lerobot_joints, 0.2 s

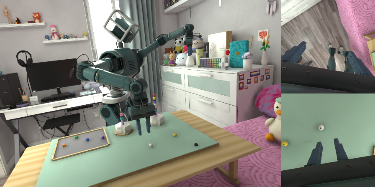R joints 85 86 -101 83 -88 75 -134, 378 -574 849, 0 0 -100, -76 -64 0, 31. L joints 126 42 -111 74 -66 101 -151, 517 294 1134, 0 0 -100, 0 -100 0, 110. Torso joints 368. Base. Camera 649 -1224 1197, -37 90 -24, 93 35 -11
{"right_j1.pos": 85.5, "right_j2.pos": 85.9, "right_j3.pos": -100.9, "right_j4.pos": 82.5, "right_j5.pos": -88.1, "right_j6.pos": 74.8, "right_j7.pos": -133.8, "right_grip.pos": 28, "left_j1.pos": 125.7, "left_j2.pos": 41.9, "left_j3.pos": -111.4, "left_j4.pos": 73.9, "left_j5.pos": -66.1, "left_j6.pos": 100.5, "left_j7.pos": -150.6, "left_grip.pos": 100, "t1.pos": 368.4, "forward.pos": 0.0, "left.pos": 0.0, "turn_left.pos": 0.0}

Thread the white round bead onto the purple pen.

{"right_j1.pos": 83.3, "right_j2.pos": 79.4, "right_j3.pos": -101.1, "right_j4.pos": 72.3, "right_j5.pos": -85.8, "right_j6.pos": 72.7, "right_j7.pos": -137.8, "right_grip.pos": 28, "left_j1.pos": 125.7, "left_j2.pos": 42.0, "left_j3.pos": -111.4, "left_j4.pos": 74.0, "left_j5.pos": -66.1, "left_j6.pos": 100.6, "left_j7.pos": -150.6, "left_grip.pos": 100, "t1.pos": 368.4, "forward.pos": 0.0, "left.pos": 0.0, "turn_left.pos": 0.0}
